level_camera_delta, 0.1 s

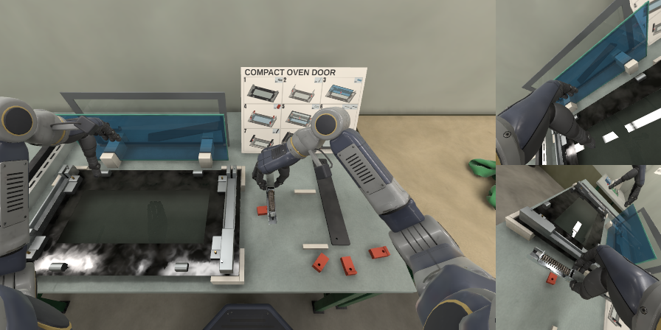R 62 516 344, 0 100 0, -100 0 -1, 16, tips 15 31 124, 24 62 125, 6 62 125, -10 43 56, -22 42 51. L -357 419 370, 0 100 0, 0 0 -100, 96, tips 15 12 123, 21 -106 124, 4 -106 125, -13 -107 122, -28 -104 102. Base. Head 0 51. Camera 1456, 0 78 62, 100 0 0

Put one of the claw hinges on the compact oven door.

R448493500500500500485t503527489i498486495m499487494r500500500l500500500 L500500500500500500500 B500500500
